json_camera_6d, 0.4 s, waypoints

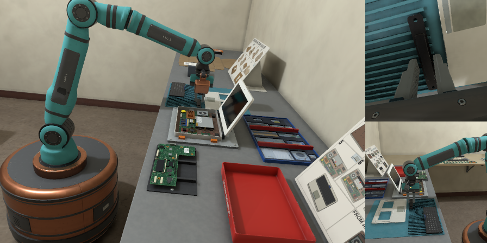R 83 -112 1340, -10 90 43, 99 10 0, 23. Camera 478, 9 -90 -43
{"arm": {"position": [0.083, -0.112, 1.340], "rotation": [0.042, -0.425, 0.904, 0.995, 0.104, 0.002], "gripper": 0.023}}

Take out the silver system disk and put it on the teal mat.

{"arm": {"position": [0.088, -0.111, 1.263], "rotation": [0.042, -0.424, 0.905, 0.995, 0.103, 0.002], "gripper": 0.023}}
